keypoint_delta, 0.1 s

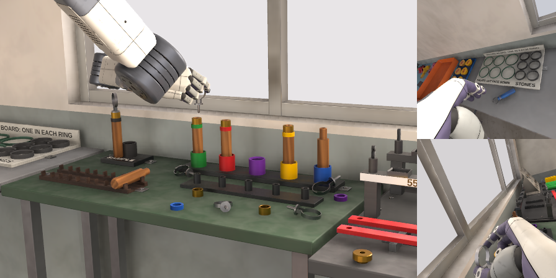R -35 221 1526, 52 50 69, 85 -21 -49, 20, tips 15 23 125, 15 71 125, 6 44 67, -10 42 60, -21 41 54. L -619 72 1462, 0 100 0, 23 0 -97, 96, tips 15 12 123, 21 -106 124, 4 -106 125, -13 -107 122, -28 -104 102. Base. Camera 1220, -1 22 98, 100 3 0

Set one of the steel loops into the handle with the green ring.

R492514510520480500493488512t500505499i500495499m500500500r500500500l500500500 L500500500 B500500500
